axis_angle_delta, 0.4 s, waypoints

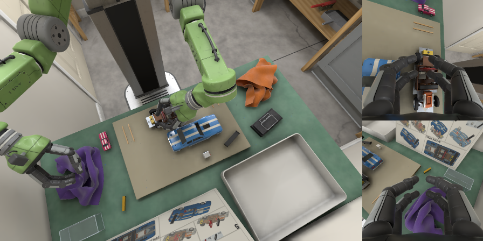R 555 -313 150, 61 43 -67, 57 -82 0, 13, tips 18 -14 147, 18 14 146, -18 14 146, -18 -15 146. L 474 -18 75, -23 -60 -77, -96 -1 29, 22, tips 18 19 147, 18 -19 147, -18 -18 145, -18 17 145. Base. Camera 709 -37 643, -33 11 -94, 40 91 -3

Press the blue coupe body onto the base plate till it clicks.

right position: 0.0 0.0 0.0; rotation: 0.05 0.90 -0.43 0.2; gripper: 1.3; thumb: 0.0 0.1 0.0; index: 0.0 0.0 0.0; middle: 0.0 0.0 0.0; ring: 0.0 0.0 0.0
left position: 0.0 0.0 0.2; rotation: -0.08 -0.14 -0.99 0.5; thumb: 0.0 0.0 0.0; index: 0.0 0.0 0.0; middle: 0.0 -0.1 0.1; ring: 0.0 0.1 0.1
base: 0.0 0.0 0.0
